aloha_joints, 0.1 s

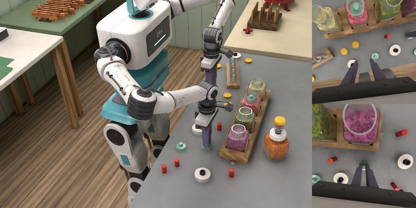R joints 90 40 -108 109 -95 74 -111, 420 -165 27, 0 0 -100, 0 -100 0, 14. L joints 107 30 -109 123 97 -73 90, 340 90 111, 0 0 -100, 0 -100 0, 46. Torso joints 404. Base. Camera 825 -1224 1096, -41 68 -61, 89 46 -8
[1.866, 0.522, -1.904, 2.145, 1.692, -1.280, 1.563, 0.36, 1.578, 0.696, -1.882, 1.894, -1.667, 1.283, -1.934, 0.11, 0.404, 0.000, 0.000, 0.000]

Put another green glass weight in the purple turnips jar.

[1.866, 0.522, -1.904, 2.146, 1.692, -1.280, 1.563, 0.36, 1.588, 0.700, -1.876, 1.900, -1.657, 1.293, -1.934, 0.00, 0.404, 0.000, 0.000, 0.000]
